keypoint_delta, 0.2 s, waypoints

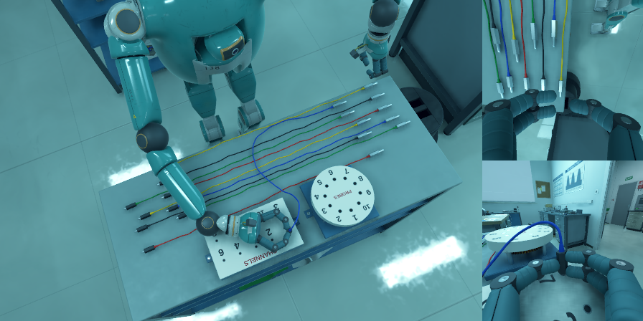R 65 1052 195, 99 11 -10, -9 -4 -99, 7, tips 0 -13 130, 12 11 131, -12 11 131. L 341 1013 711, 7 100 -4, -38 7 92, 17, tips 0 18 130, 12 -16 130, -12 -16 130. Base. Camera 1121, -7 93 37, 100 7 0

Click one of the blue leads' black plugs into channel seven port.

R499496500499502493501502507t500510494i500491494m500491495 L500499499502501496499501504t500499500i500500500m500500500 B500500500
